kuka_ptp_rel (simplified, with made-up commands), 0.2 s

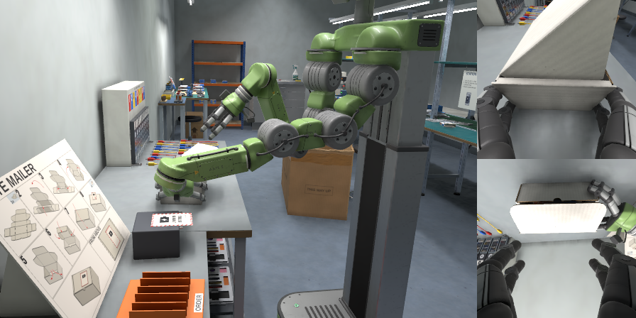R joints -33 -1 52 101 89 149 48, 528 -47 233, 69 -10 -72, 14 99 0, 111, tips 19 -63 147, 18 64 147, -18 63 147, -18 -63 147. L joints 6 40 32 9 96 -119 24, 622 46 39, -12 -84 -53, -99 14 0, 126, tips 19 74 145, 18 -80 141, -18 -77 145, -18 70 147. Torso joints 622. Base. Camera 639 1260 478, -16 -95 -26, -99 16 3

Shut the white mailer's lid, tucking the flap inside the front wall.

R: PTP_REL {A1 -2.60, A2 -3.87, A3 -4.42, A4 6.11, A5 0.91, A6 -2.82, A7 4.65}
R: GRIP(110.9)
L: GRIP(123.5)
